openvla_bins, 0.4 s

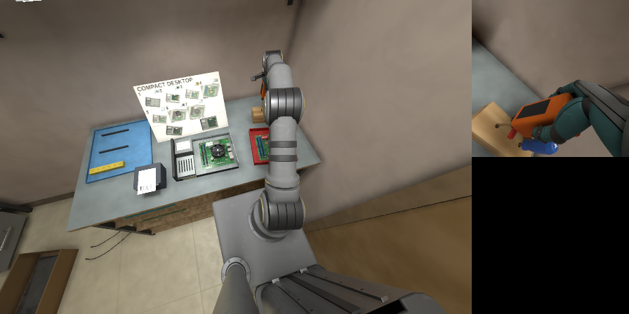R 153 -361 801, 19 47 86, -5 -87 49, 37, tips 13 13 104, 19 62 105, 4 63 106. Base. Camera 745, 0 -50 -86

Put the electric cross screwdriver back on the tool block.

128 145 155 128 128 128 65 130 140 120 127 119 123 128 122 125 128 128 128
